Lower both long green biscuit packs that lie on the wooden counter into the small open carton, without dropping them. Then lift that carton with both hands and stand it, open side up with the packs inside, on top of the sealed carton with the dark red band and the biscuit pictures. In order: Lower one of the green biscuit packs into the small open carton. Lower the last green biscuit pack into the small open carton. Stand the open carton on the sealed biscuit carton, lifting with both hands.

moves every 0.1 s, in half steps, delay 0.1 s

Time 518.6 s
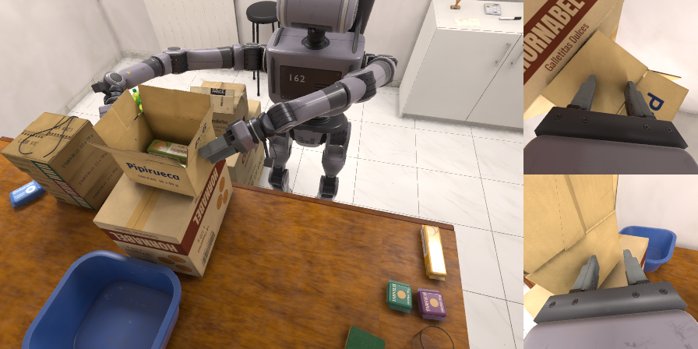C552 R391644392531527409405499467045e406649505 L451642375409530470485412455053e559635432

R517516494 L469522520
R521510492 L475514520
R524504491
hold
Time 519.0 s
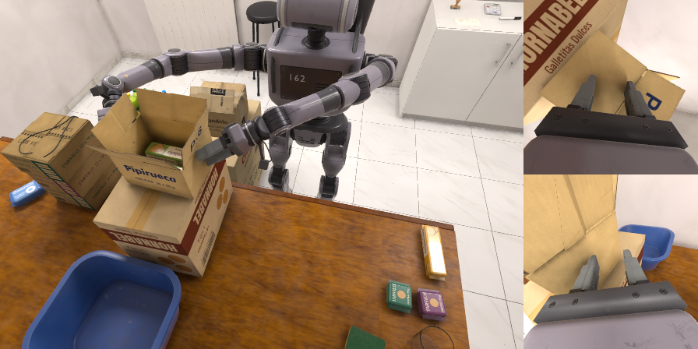C552 R389647393531526409405499468045e406650504 L448644375409529470486411456052e556637433

L478508517
hold
hold
R514504492
R501504497
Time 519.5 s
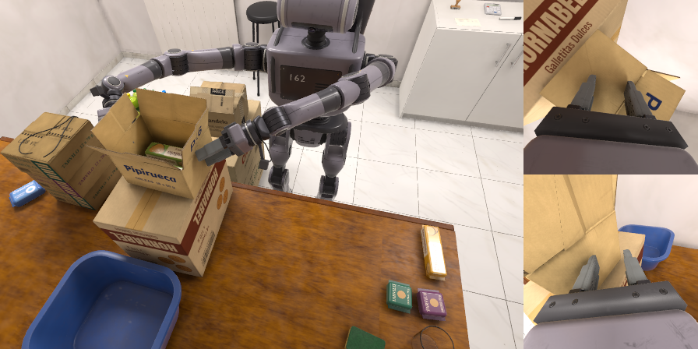C552 R389647393531526409405499468045e406651504 L448644375409529470486411456052e556637433

R489504504500494500500
R483502513 L484508515
R486500535e493494526 L502508506
R493496560 L526508501501504502500
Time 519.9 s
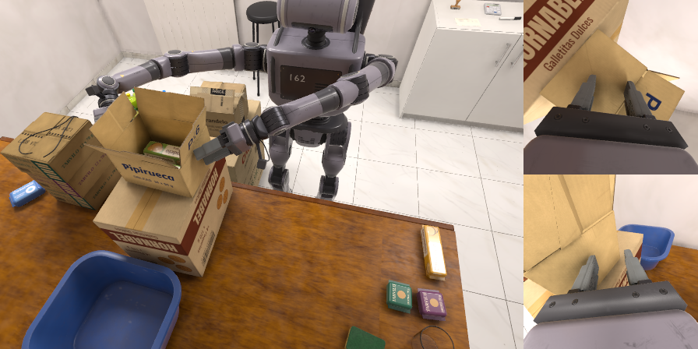C552 R386647394533525409406500465048e406651502 L447645377409529471487412455052e556637433

R504492584 L551504500501508502500
R519490589 L567506509500514500500
R522492575 L577510518500520500500
R517496556 L581512521500524500500
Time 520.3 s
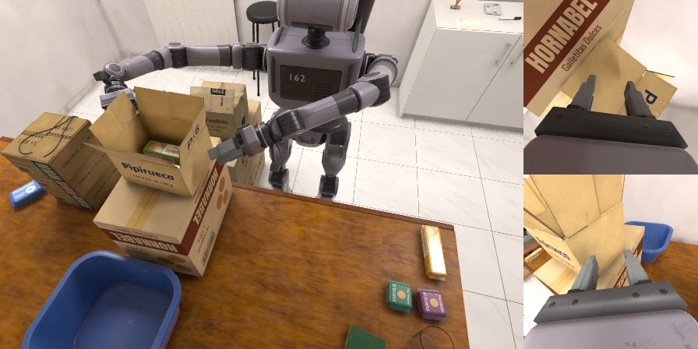C552 R387646412534526409406499465048e403652519 L458647378407529478484412456053e569634427

R509498529 L568512517500522500500
R502500510 L549510511500516500500
L524506508
hold
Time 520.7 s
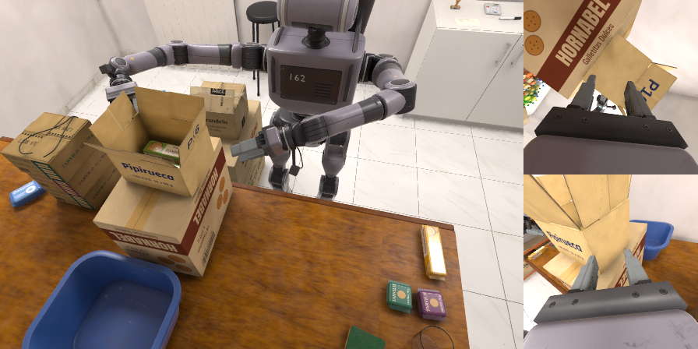C552 R388646418534526409406499465048e403654527 L470649382405528489479412459053e586637421

R500500500
hold
hold
hold
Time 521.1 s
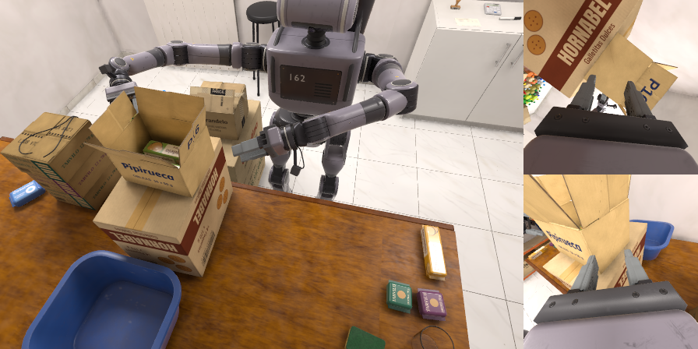C552 R388646417534526410406500465048e403654527 L471649382405528490478412459053e587637420

hold
hold
hold
hold
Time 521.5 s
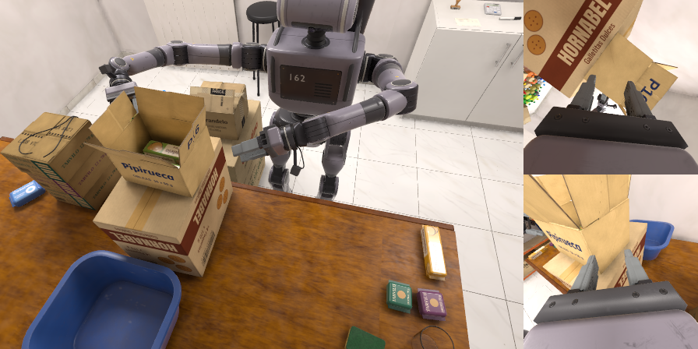C552 R388646417534526410406500465048e403654527 L471649382405528490478412459053e587637420

done
